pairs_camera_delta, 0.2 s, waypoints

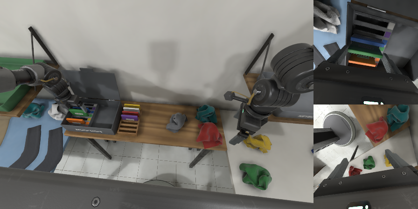R 302 91 521, 0 58 82, 44 -73 52, 110. L -480 31 815, 0 58 81, 99 8 -6, 99. Base. Head 6 54. Camera 779, 0 -58 -81

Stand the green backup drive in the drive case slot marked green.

R: position x=+0 y=+0 z=+0 | L: position x=+0 y=+0 z=+0 rotation rx=+0.0 ry=-0.1 rz=+0.0 grip=+11 | base forward=+0 left=+0 turn_left=+0.0
